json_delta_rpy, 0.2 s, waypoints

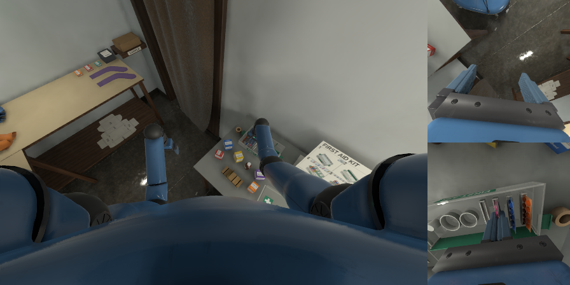R 559 -292 40, 0 0 -100, 69 73 0, 5. L 435 247 196, 4 1 -100, 0 100 1, 94. Base. Camera 94 -2 938, 47 -1 -88, -3 -100 0

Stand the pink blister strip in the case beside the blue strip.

{"right": {"position": {"x": 0.4, "y": -0.1, "z": 0.1}, "rotation": {"roll": -0.1, "pitch": 0.2, "yaw": -0.2}, "grip": 0.14}, "left": {"position": {"x": -0.6, "y": 0.2, "z": 0.3}}, "base": {"forward": 0.0, "left": 0.1, "turn_left": 0.0}}
